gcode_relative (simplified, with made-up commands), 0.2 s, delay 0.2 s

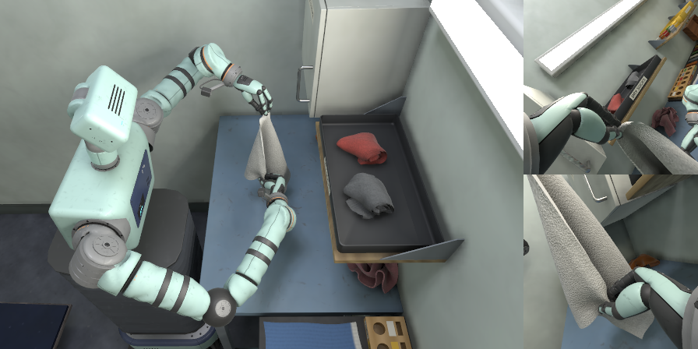R 445 132 178, -65 67 -34, 72 70 1, 0, tips 12 30 105, 17 43 106, 4 42 106. L 453 176 422, 42 -21 -88, -79 39 -47, 0, tips 12 -31 105, 18 -44 106, 3 -42 106. Base. Camera 464 -589 1072, -2 63 -77, 100 0 -2

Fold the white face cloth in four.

T1 G91 G1 X0.3 Y-10.1 Z6.3 A-3.1 B-3.3 C-2.9 S0.0
T2 G91 G1 X0.0 Y4.8 Z-4.9 A-0.6 B0.5 C0.0 S0.0
